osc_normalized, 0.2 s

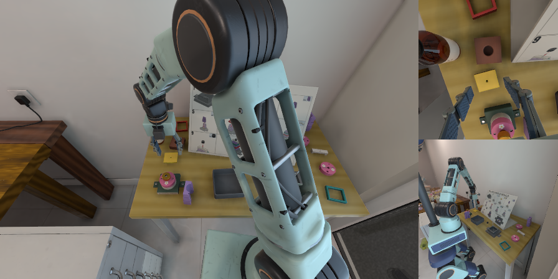R 376 363 61, -1 -1 -100, 17 -98 1, 73. Base. Camera -4 146 622, 63 8 -77, 13 -99 0

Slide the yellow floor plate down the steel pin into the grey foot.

[0.003, 0.017, -0.064, 0.000, 0.000, 0.000, -0.06, 0.000, 0.000, 0.000]
